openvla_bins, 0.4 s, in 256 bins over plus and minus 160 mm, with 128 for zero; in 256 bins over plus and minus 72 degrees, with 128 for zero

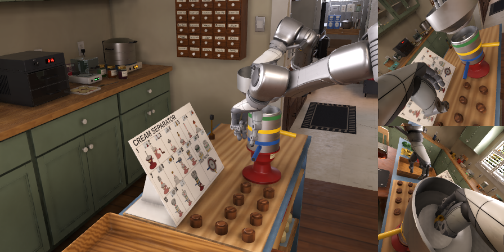R 273 -130 1251, 3 93 36, -91 17 -38, 10, tips 16 37 133, 26 63 134, 1 63 134, -11 47 60. L 177 37 1045, 2 94 35, 42 31 -85, 39, tips 14 -23 134, 26 -79 136, 7 -79 135, -11 -43 71. Base. Camera 679, -2 -93 -35

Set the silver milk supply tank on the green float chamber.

131 146 120 128 128 128 0 126 128 129 128 128 128 128 127 127 128 128 128 128 128 128 128 128 128 96 128 128 128 128 128 128 128 128 128 128 128 128 128 128 128
